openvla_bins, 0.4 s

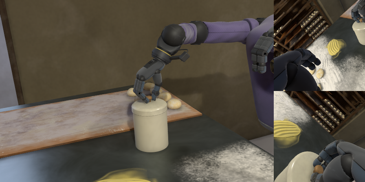R 40 19 969, 7 95 31, -93 18 -32, 10, tips 18 29 104, 26 55 105, 7 55 105. L 325 -65 733, 7 95 31, 93 -18 32, 83, tips 17 11 104, 26 -92 107, 7 -92 107. Camera 482, -7 -95 -31

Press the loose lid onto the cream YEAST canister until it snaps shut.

128 135 130 128 128 129 0 128 128 128 128 128 128 128 128 128 128 128 128 128 128 128 255 128 128 128 128 128 128 128 128 128
